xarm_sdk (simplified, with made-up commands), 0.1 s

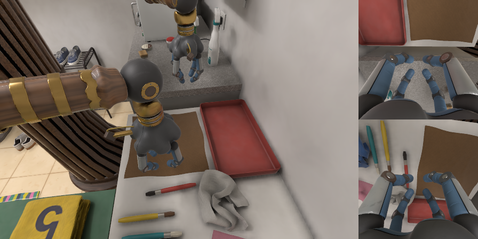R 511 -487 958, 0 0 -100, 64 77 0, 44, tips 0 -32 179, 32 0 179, 0 32 179, -32 0 179. L 638 -133 1011, 0 0 -100, -70 -71 0, 39, tips 0 30 179, 29 0 179, 0 -29 178, -30 0 179. Base. Camera 562 -759 1419, 3 68 -74, 99 -10 -5
right.set_servo_cartesian([510.8, -487.0, 958.2, -180.0, 0.3, 140.2])
right.set_gripper_position(190)
right.move_thumb(0.0, -31.6, 178.8)
right.move_index(31.6, 0.0, 179.0)
right.move_middle(0.0, 31.6, 179.0)
right.move_ring(-31.6, 0.0, 179.0)
left.set_servo_cartesian([638.4, -133.4, 1011.4, -179.9, 0.0, -44.8])
left.set_gripper_position(172)
left.move_thumb(0.0, 29.7, 179.0)
left.move_index(29.5, 0.0, 178.6)
left.move_middle(0.0, -29.3, 178.4)
left.move_ring(-29.5, 0.0, 178.5)
base.move(0.0, 0.0, 0.0)

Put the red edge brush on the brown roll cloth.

right.set_servo_cartesian([511.1, -486.9, 939.0, -180.0, 0.3, 140.2])
right.set_gripper_position(189)
right.move_thumb(0.0, -31.7, 178.8)
right.move_index(31.9, 0.0, 179.3)
right.move_middle(0.0, 31.9, 179.3)
right.move_ring(-31.9, 0.0, 179.3)
left.set_servo_cartesian([638.4, -133.5, 1011.2, -179.9, 0.2, -44.8])
left.set_gripper_position(171)
left.move_thumb(0.0, 29.3, 178.4)
left.move_index(29.8, 0.0, 178.4)
left.move_middle(0.0, -29.7, 178.5)
left.move_ring(-29.8, 0.0, 178.3)
base.move(0.0, -0.1, 0.0)
